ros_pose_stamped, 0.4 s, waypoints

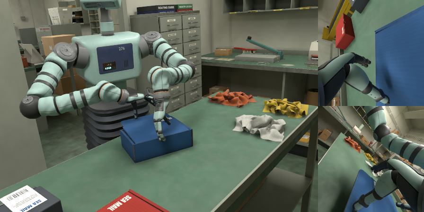R 349 -1 116, 5 42 -91, 20 88 42, 81, tips 13 -12 102, 18 88 104, 3 90 105. L 542 -28 94, 3 32 -95, -61 76 24, 81, tips 13 11 103, 18 -89 104, 3 -89 105. Base. Camera 1337 -525 510, -81 49 -32, 53 84 -7
right_pose: {position: {x: 0.3491, y: -0.0015, z: 0.1163}, orientation: {x: 0.103, y: 0.971, z: 0.217, w: 0.005}}
right_gripper: {position: 0.0806}
right_thumb: {thumb_x: 0.0128, thumb_y: -0.0116, thumb_z: 0.1019}
right_index: {index_x: 0.0179, index_y: 0.0884, index_z: 0.1045}
right_middle: {middle_x: 0.0034, middle_y: 0.0897, middle_z: 0.1051}
left_pose: {position: {x: 0.5420, y: -0.0277, z: 0.0943}, orientation: {x: -0.316, y: 0.935, z: 0.150, w: 0.065}}
left_gripper: {position: 0.0806}
left_thumb: {thumb_x: 0.0128, thumb_y: 0.0106, thumb_z: 0.1032}
left_index: {index_x: 0.0175, index_y: -0.0892, index_z: 0.1042}
left_middle: {middle_x: 0.0032, middle_y: -0.0895, middle_z: 0.1050}
base: {forward: 0.0000, left: 0.0000, turn_left: 0.000}

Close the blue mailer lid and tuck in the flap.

right_pose: {position: {x: 0.3493, y: -0.0011, z: 0.1161}, orientation: {x: 0.103, y: 0.971, z: 0.217, w: 0.005}}
right_thumb: {thumb_x: 0.0154, thumb_y: -0.0153, thumb_z: 0.0998}
right_index: {index_x: 0.0181, index_y: 0.0896, index_z: 0.1034}
right_middle: {middle_x: 0.0034, middle_y: 0.0897, middle_z: 0.1054}
left_pose: {position: {x: 0.5302, y: -0.0286, z: 0.0757}, orientation: {x: -0.322, y: 0.932, z: 0.155, w: 0.063}}
left_thumb: {thumb_x: 0.0129, thumb_y: 0.0109, thumb_z: 0.1034}
left_index: {index_x: 0.0179, index_y: -0.0888, index_z: 0.1046}
left_middle: {middle_x: 0.0033, middle_y: -0.0897, middle_z: 0.1049}
base: {forward: -0.0001, left: 0.0000, turn_left: 0.000}
